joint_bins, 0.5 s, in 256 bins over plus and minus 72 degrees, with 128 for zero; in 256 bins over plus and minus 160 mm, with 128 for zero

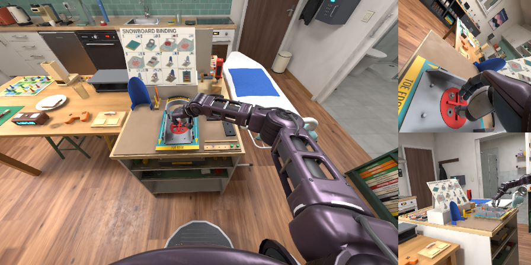R joints 78 16 -90 78 73 -42 -2, 570 95 102, 16 2 -99, 41 91 9, 17, tips 12 24 104, 20 54 105, 6 54 105, -8 34 54, -18 33 49. Torso joints 716. Base. Head 0 50. Camera 129 0 572, 64 0 -77, 0 -100 0

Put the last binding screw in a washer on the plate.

128 163 121 163 131 135 120 56 128 128 128 128 128 128 128 128 128 128 128 129 128 128 128 128 128 128 128 128 128
